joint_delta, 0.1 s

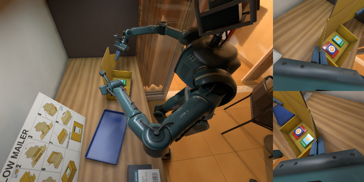R joints 77 55 -80 87 110 -52 -40, 574 -201 163, 32 63 -71, 88 -48 -2, 2. L joints 84 50 -92 104 82 -40 6, 546 111 162, 44 -55 -71, -77 -64 2, 2. Torso joints 407. Base. Camera 324 624 743, 5 -67 -74, -99 -15 6

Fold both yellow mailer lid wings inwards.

R521528463585387566692498 L506487490547349461725499 B500500500
